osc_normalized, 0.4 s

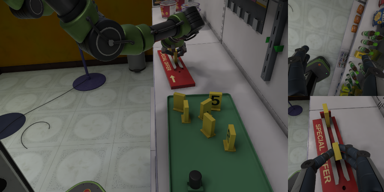R 674 -111 1031, 52 39 -76, 69 -72 10, 6, tips 0 -11 144, 12 11 146, -12 13 146. L 639 497 1054, 14 3 -99, 82 -56 10, 126, tips 0 75 145, 12 -74 147, -12 -74 147. Base. Camera 7 -724 1438, 50 65 -57, 75 -66 -10

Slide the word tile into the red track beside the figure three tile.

[0.222, 0.312, -0.001, 0.000, 0.000, 0.000, 1.00, 0.000, -0.001, 0.006, 0.000, -0.007, -0.009, 0.000, 0.000, 0.000, 0.000, 0.002, -0.001, 0.000, 0.000, 0.000, -1.00, 0.000, 0.000, 0.000, 0.000, 0.000, 0.000, 0.000, 0.000, 0.000, 0.000, 0.000, 0.000]
